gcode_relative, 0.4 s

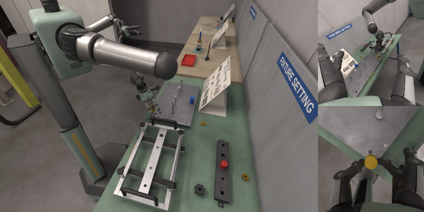R 372 -265 107, 30 -10 -95, -24 -97 2, 27, tips 0 -23 145, 23 81 144, 0 21 147, -23 81 144. L 441 90 429, -23 -96 -14, -87 27 -42, 126, tips 0 76 145, 23 -103 129, 0 -74 147, -23 -103 129. Base. Camera -30 -919 772, 43 62 -66, 81 -59 -2

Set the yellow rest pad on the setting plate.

T1 G91 G1 X14.3 Y-2.7 Z-9.1 A-0.5 B0.9 C0.0 S11.9
